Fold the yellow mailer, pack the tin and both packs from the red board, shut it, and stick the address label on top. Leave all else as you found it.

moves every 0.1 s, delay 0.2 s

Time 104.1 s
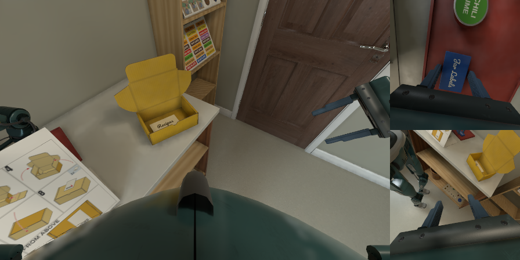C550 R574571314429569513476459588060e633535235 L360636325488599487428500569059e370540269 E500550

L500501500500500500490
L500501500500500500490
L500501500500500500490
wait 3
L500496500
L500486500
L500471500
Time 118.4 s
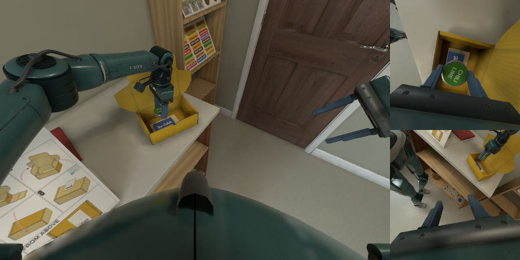C550 R574571314429569513476459588060e633535235 L464614369484598490447500585056e431541314 E500550

L500509500
L500525500
L500535500
L500535500
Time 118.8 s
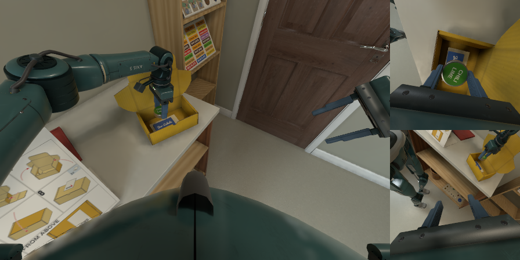C550 R574571314429569513476459588060e633535235 L464615369484598490447500585056e431542314 E500550

L500528500
L500518500
L500510501500500500513
hold
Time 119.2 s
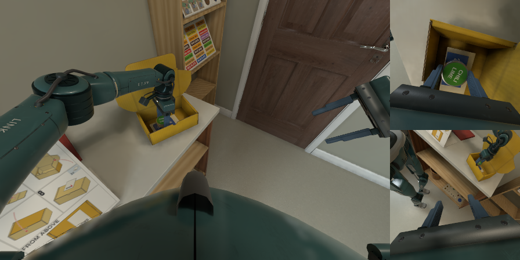C550 R574571314429569513476459588060e633535235 L464628369484598490447500585056e436550313 E500550

hold
L499499500
hold
hold
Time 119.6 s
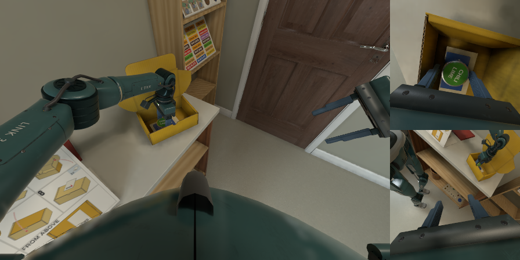C550 R574571314429569513476459588060e633535235 L464632369484598490448500585069e437552313 E500550

hold
hold
L500483500
L500467500
L500460500
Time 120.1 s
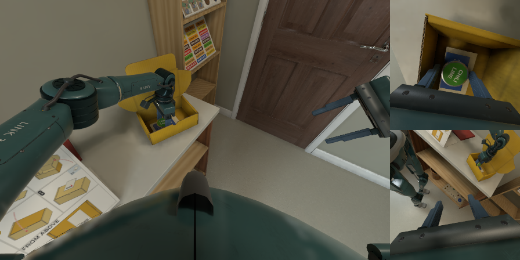C550 R574571314429569513476459588060e633535235 L464632369484598490447500585069e437552313 E500550

L500461497500501500500
L503461486500505501500e480469499
L504464475501511502495e476469497
L502473475502519504500
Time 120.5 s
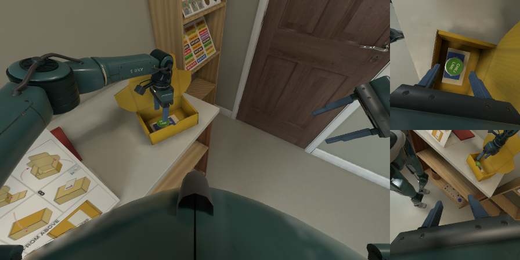C550 R574571314429569513476459588060e633535235 L464614368484598491449499586069e431542314 E500550

L500482480502526505496
L498489485502528506500
L498491487502529506496
L499491487502529506500
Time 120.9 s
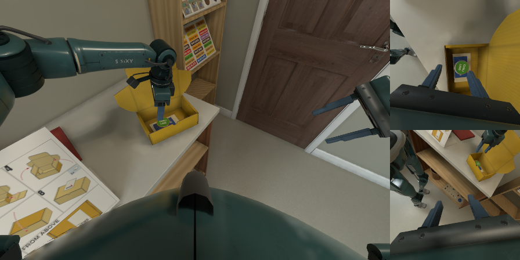C550 R574571314429569513476459588060e633535235 L464603358476597501478494597060e421531312 E500550

L499491487503528506496
L499492488503528506500
L499491488503529505496
L500491488502529505500
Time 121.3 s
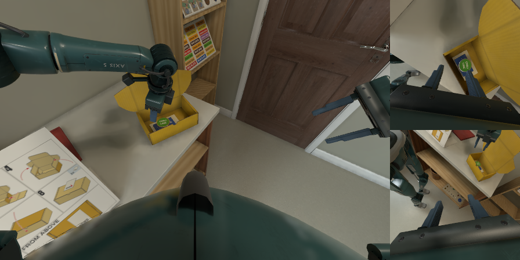C550 R574571314429569513476459588060e633535235 L464599353471594517523490597052e416526310 E500550

L500491488502528506497
L500491488503528506500e489487492
L501492487503528505496
L501492487503528505500
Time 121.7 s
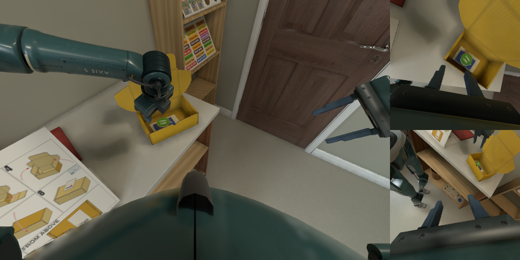C550 R574571314429569513476459588060e633535235 L464596348474592531558490581045e411521307 E500550

L501491487503528506496
L501491487503528506500
L501491487503528506496
L502491487503529505500
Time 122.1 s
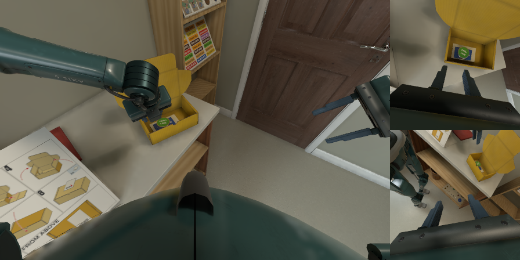C550 R574570314429569513476459588060e633535235 L464591342485587546590493543038e404516303 E500550

L502492487502527505500e484492486
L501496492501516503500
L501499497
L500500500500500500500
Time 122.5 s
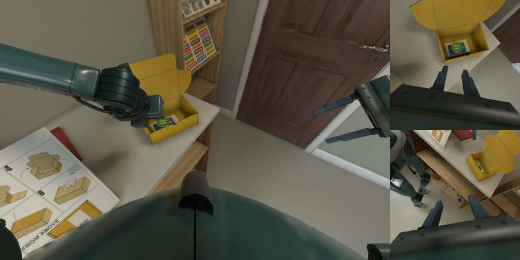C550 R574571314429569513476459588060e633535235 L465588336499585553600499503034e397513297 E500550

hold
hold
B502497504
B507492512
B512486521
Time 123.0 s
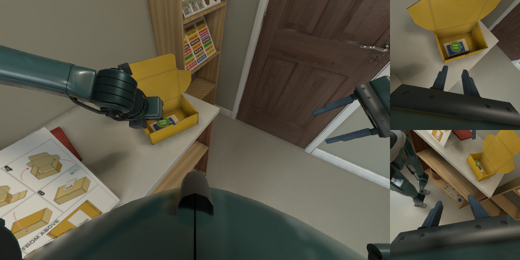C550 R574571314429569513476459588060e633535235 L465588336499585553600500502034e396513296 E500550

B516482529
B520477536
B524473542
B527470547
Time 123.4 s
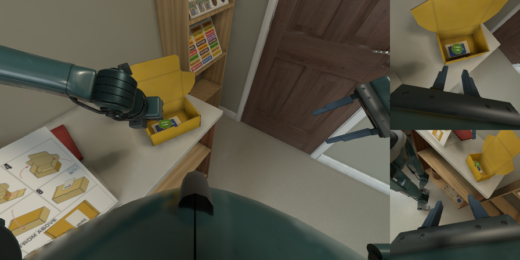C550 R574571314429569513476459588060e633535235 L465588336499585553600499502034e396513296 E500550

L501501501 B529469551
B530467554
B530466555
B530466554
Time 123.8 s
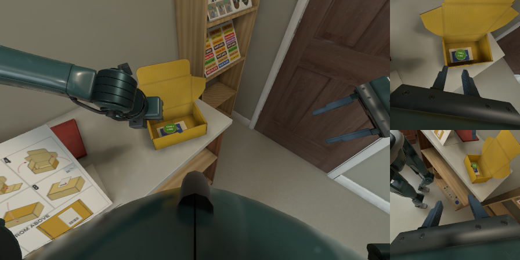C550 R574571314429569513476459588060e633535235 L465588336499585553600500502034e396513296 E500550

B530467552
B529469550
B526472546
B522475540
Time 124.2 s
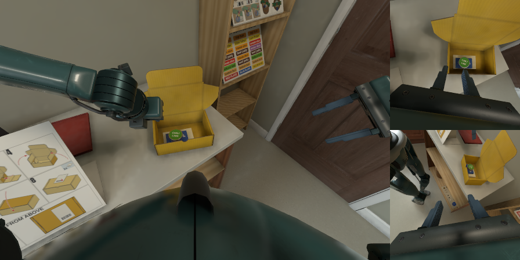C550 R574571314429569513476459588060e633535235 L465588336499585553600500502034e396513296 E500550

B518479533
B514484526
B510489518
B505494510
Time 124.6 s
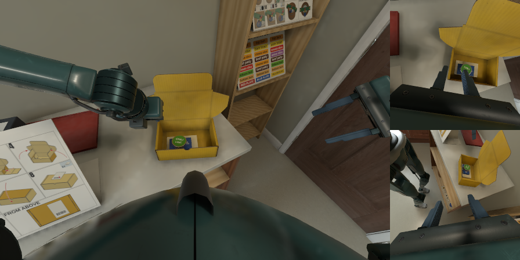C550 R574571314429569513476459588060e633535235 L465588336499585553600500502034e396513296 E500550

hold
hold
hold
hold
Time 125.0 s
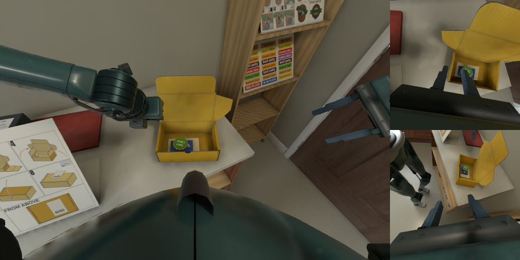C550 R574571314429569513476459588060e633535235 L465588336499585553600500502034e396513296 E500550

hold
R500502500 L500502500
R500508500e500508500 L500508500e500508500
R500516500e500517500 L500516500e500517500
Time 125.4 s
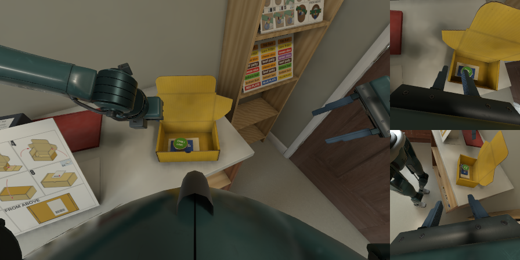C550 R574571314429569513476459588060e633535235 L465588336499585553600500502034e396513296 E500550

R500523500e500521500 L500523500e500522500
R500526500e500522500 L500526500e501524501
R500526500e500523500 L500526500e501524501
R500523500e500522500 L500523500e500523501
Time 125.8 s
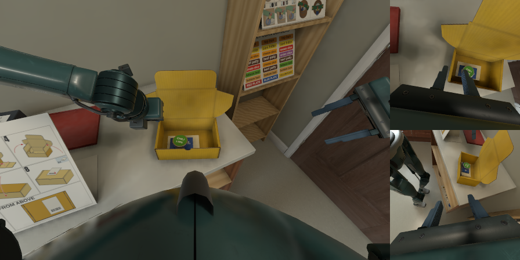C550 R574571314429569513476459588060e633535235 L465588336499585553600500502034e396514297 E500550

R500519500e500520500 L500519500e500520500
R500517500e500519500 L500518500e500518499
R500515500e500521500 L500515500e499518498
R500509500e500515500 L500508500e499511498
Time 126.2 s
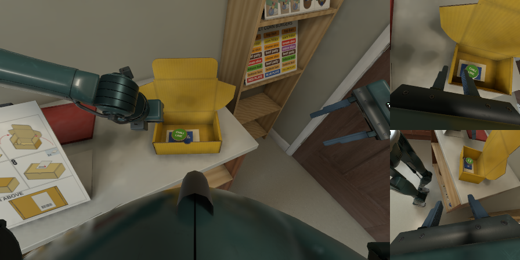C550 R574572314429569513476459588060e633535235 L465590336499585553600500502034e396514297 E500550

R500502500
hold
hold
hold
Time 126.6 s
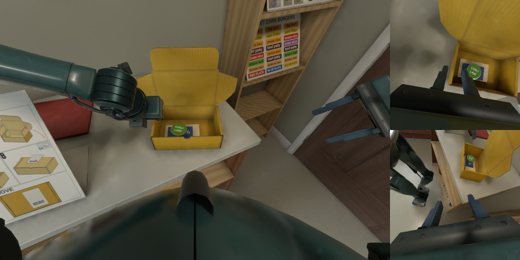C550 R574570314429569513476459588060e633535235 L465587336499585553600499502034e396513296 E500550

R489505517495501505497 L500519511500500500497
R477510534490502511495 L500536521
R472514541488502513500 L500540524
R473513540489502513500 L500535519500500500495
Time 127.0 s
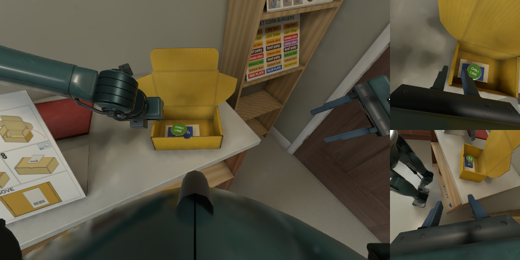C549 R572571317427567512478460589060e633536239 L465590338499585553600500502031e397515298 E500550

R474511539490503513500 L500532515
R474511540489503513494 L500530513500500500474
R473511541489503513500 L499519509
R473511541489503513497 L500506503
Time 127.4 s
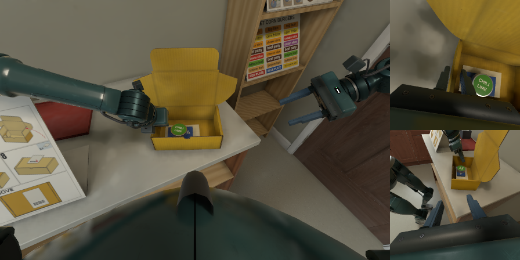C550 R560577334415553503487473595055e629540262 L465607347499585553600500503026e401525303 E500550

R474510540489503513500e470517544
R474510541489503512500
R475509542491502511500
R477508542493502509500
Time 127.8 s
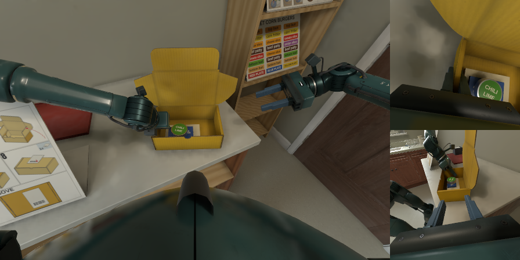C550 R549581352406535499494489599046e618547282 L465612349499585553600500503009e402527304 E500550

R483505537496502505500
R488501530498501502500
R490499527
R491500521
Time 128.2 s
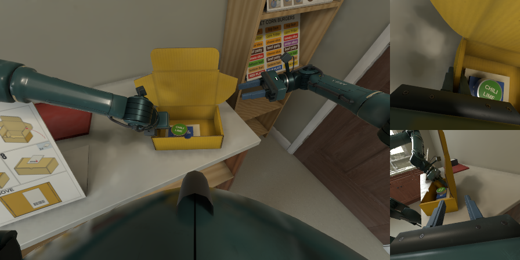C550 R539585369402522497497500600046e599555298 L465612348499585553600500503009e402527304 E500550

R495500511
hold
hold
hold
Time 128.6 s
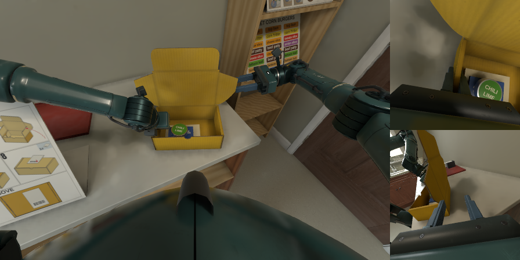C550 R536585378402521497497500600046e583555307 L465612348499585553600500503009e402527304 E500550

R487501493
R474502485500500500513
R478502476
R488500470500500500518e536498480
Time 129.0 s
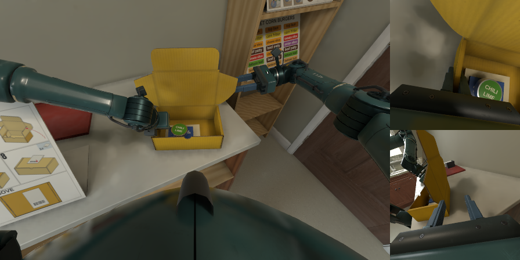C550 R534585377402521498498500600046e586555305 L465612348499585553600500503009e402527304 E500550

R485500469e529497482
R474500474500500501488e516500489
R467500485
R468500496499499500474
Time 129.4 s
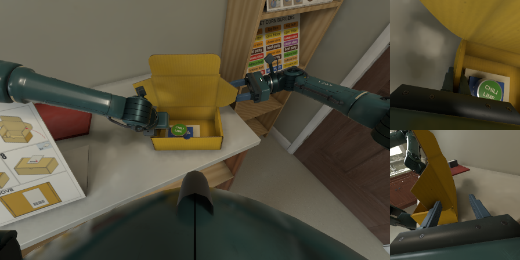C550 R526585366402521498498500600065e600555297 L465612348500585553600500501009e401528303 E500550

R475500503
R483500505500500500479
R490500505
R494500504500501500482
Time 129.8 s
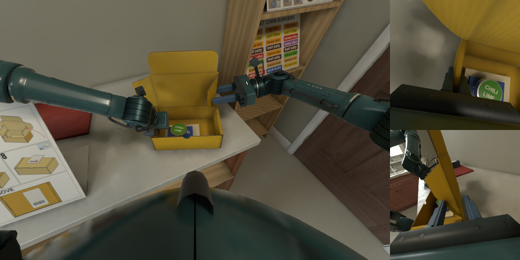C550 R513585363402521497497501600039e598556299 L464612349499585553600500503009e401528304 E500550

R496500503
R498500502
hold
R499500501501500500494
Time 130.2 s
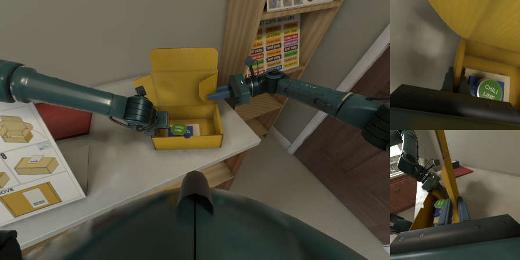C550 R511585364402521498498500600014e596556300 L464612349498585553600500503009e402527304 E500550

R499500501500500500494
R499500500500500500500
hold
hold
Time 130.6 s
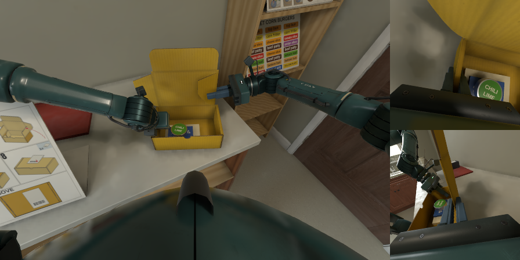C550 R510585364402521498498500600007e596556300 L465612349498585553600500503009e402527304 E500550

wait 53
L501500500500500500513
hold
R500500500
hold
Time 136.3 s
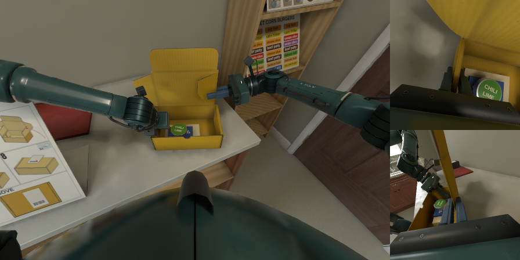C550 R510585364402521497497500600007e596556300 L465612348499585553600500502018e402527304 E500550

hold
hold
L500494496
L500478486
L499463480500500500508e490475489
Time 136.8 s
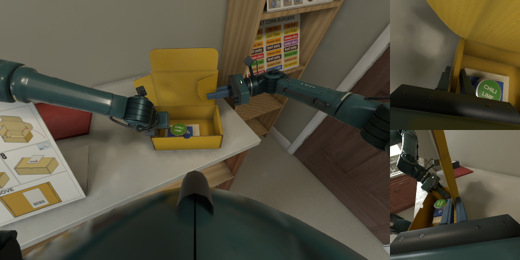C550 R510585364402521498497500600007e596556300 L465611348498585553600500503022e402527304 E500550

R500500500 L496457481e486471485
L492461485499497498505e485477483
L490474490495488492500
L490485494491481488500
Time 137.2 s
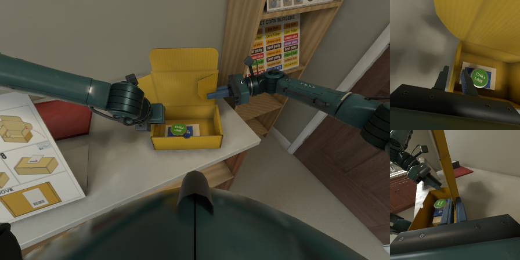C550 R510585364402521498497500600007e596556300 L464596341499585553600499503030e398519299 E500550

L491489496489479486500
L490488496489478485496
R500500500 L489487496490478485500
L486486499491480485491
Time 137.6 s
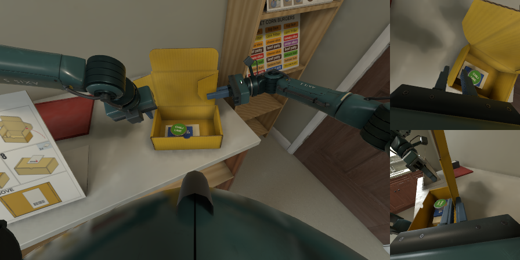C550 R510585364402521498497500600007e596556300 L459589338502591541594484532024e391516293 E500550

L480483503493484484500
L475482510497491485484
L472483520503501490500
L475487531507508494500
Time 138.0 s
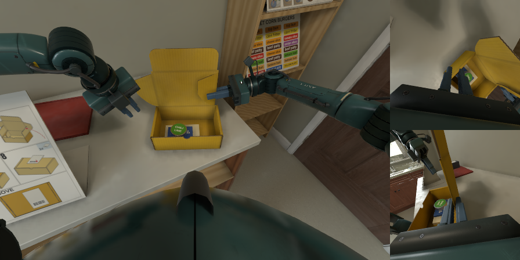C550 R510585364402521498497500600007e596556300 L452582339514594532576469558011e382518284 E500550

L483493542506507497500e502501503
L492496550503504499500
L499498553
L507500544501500501500
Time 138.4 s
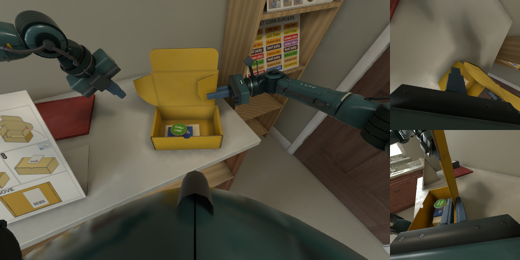C550 R510585364402521498498500600007e596556300 L443577354525590536577459550000e377522278 E500550

L523500525
L532500503
L525500483503499502500
L515500470505499503500e493491490
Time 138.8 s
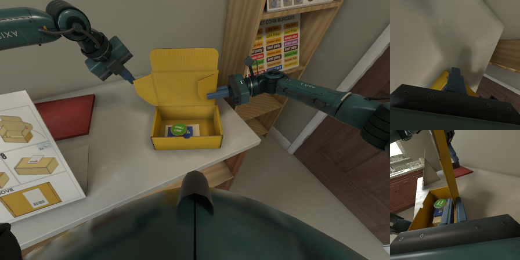C550 R510585364402521498497500600007e596556300 L447577369525590537577459549000e386521290 E500550

L514501465506498504500e494489490
L520501467506497506500
L528502473505496508500
L534502483505496508500
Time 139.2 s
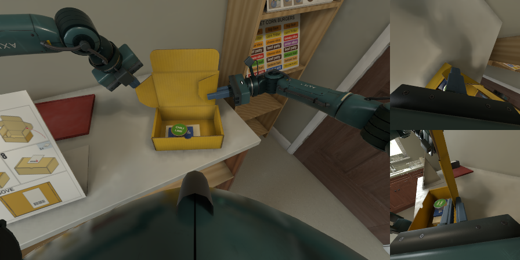C550 R510585364402521497497500600007e596556300 L456576357518588544578460548000e386517289 E500550

L538502496505496508500
L538501508504496508500
L533500520503496507500
L525500523502497505500
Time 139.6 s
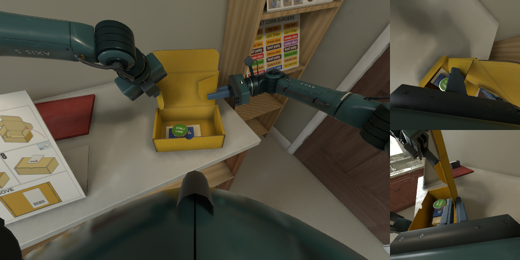C550 R510585364402521497497499600007e596556300 L470577352505585552580465549000e397512296 E500550

L513500514
hold
hold
hold
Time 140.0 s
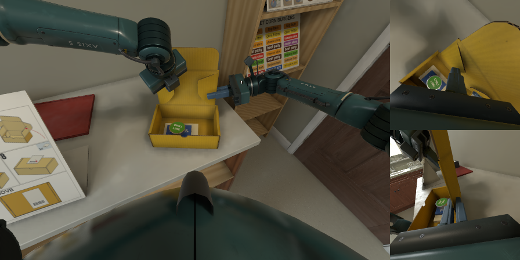C550 R510585364402521498498500600007e596556300 L479577359497584554580469552000e411510304 E500550

hold
L496500494499498498500
L484500479495492495500e483496490
L474496470492486492500
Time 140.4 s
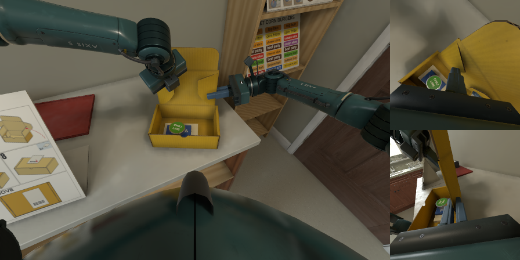C550 R510585364402521498498500600007e596556300 L479577359498584554580469552000e411511304 E500550

L471487472490482490500
L476475480489480490500
L488460489489478490500
L503452498489477491500
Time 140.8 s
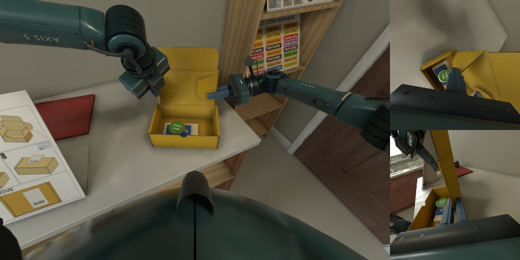C550 R510585364402521498498500600007e596556300 L468573348498590543562467572000e401509299 E500550

L518454508490477492500
L529460517492478493513
L534465523493478493500e546483515
L535470527494480494517
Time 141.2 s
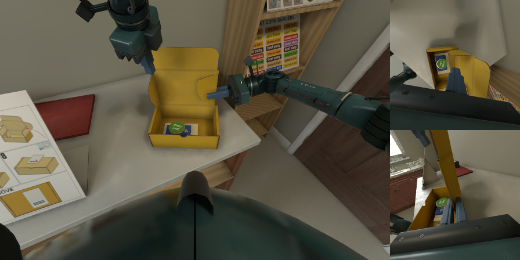C550 R510585364402521498498500600007e596556300 L471553349498596528529474592000e404503297 E500550

L535481533496486496500
L535492537497491498505
L531498536498494499500
L527501533499496499507
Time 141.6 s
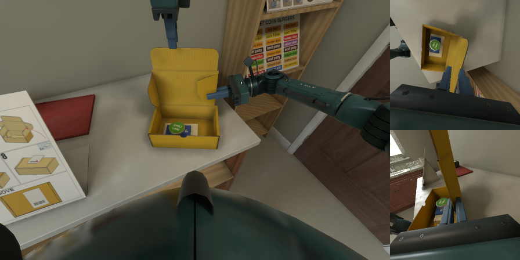C550 R510585364402521498498500600007e596556300 L487543362499598519503481598022e425499304 E500550

L524514526499497499500
L523532517498498500500
L516532510498499500500
L507516504
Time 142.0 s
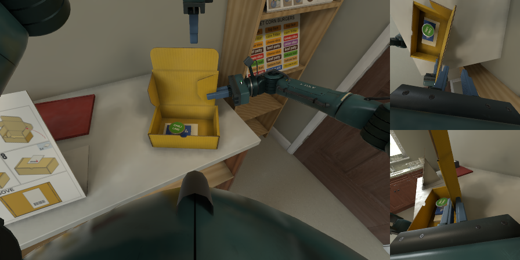C550 R510585364402521498498500600007e596556300 L499547374500599515496485599030e450505308 E500550

hold
hold
L499500499500501500509
L499499492497505500500
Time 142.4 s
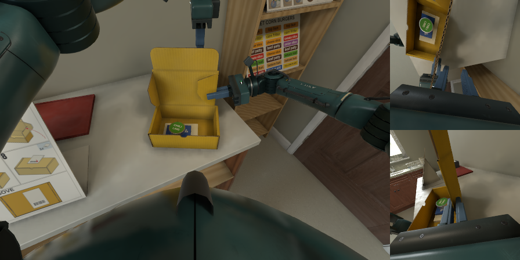C550 R510585364402521498498500600007e596556300 L502553375500599514495486599030e456511309 E500550

L500499483494509500519
L500503477494507500500
L498509475494503501508
L498517477494501501500
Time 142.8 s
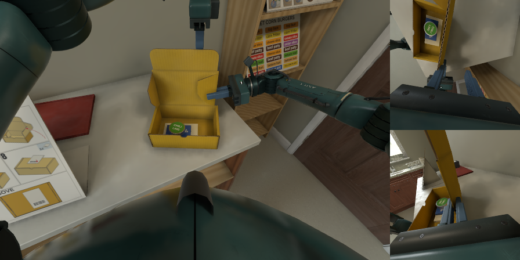C550 R510585364402521497497500600007e596556300 L502553370501600508504492600049e454510309 E500550

L499525481494500500500
R502498503499501501495 L499532487494500500500
R501498503498501501504 L499534493495500501500
L499524498
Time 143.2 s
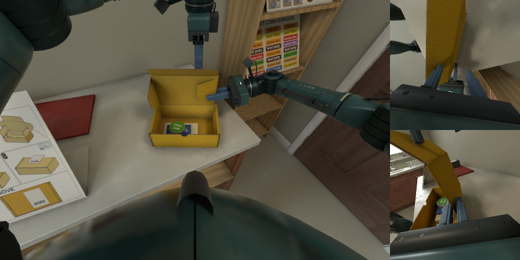C550 R510586364402521497497499600009e596557300 L502558362501600501505499600055e446510311 E500550

R502499500499501500510
R504500497 L499505501500500500500
R507500493500500500511
R512500493
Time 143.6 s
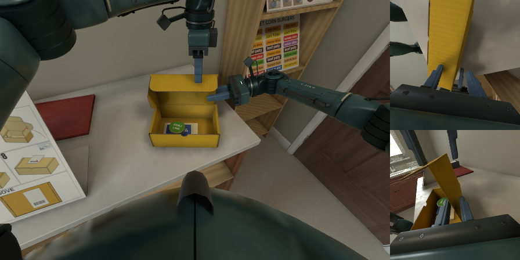C550 R510585364402521498498500600024e596557300 L502566360500600496505504600055e445514312 E500550

R515500494500500500504
R518501496
R520501497500500500490
R528503502
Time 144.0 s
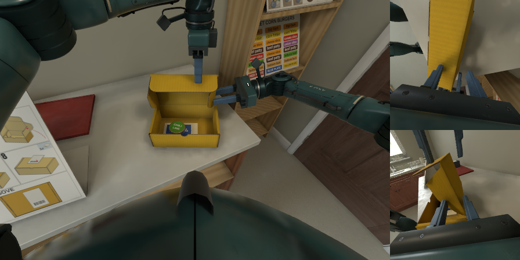C550 R516585361402521498498500600036e600556297 L501566359500600496505504600056e445514312 E500550

R533507507499501501480
R523512513499502502500
R510518518500503502482e487508507
R501522520500504502500e481510511
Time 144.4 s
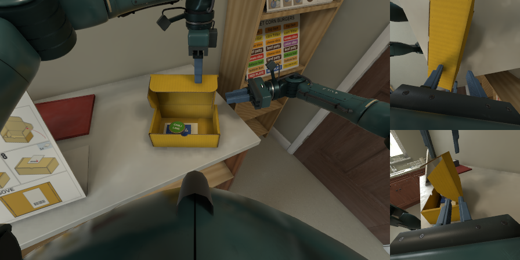C550 R528587362402520499499500600014e604557294 L501567359500600496505504600056e445514312 E500550

R497524520500504501500
R486529515500503501500
R474532510
R462524505
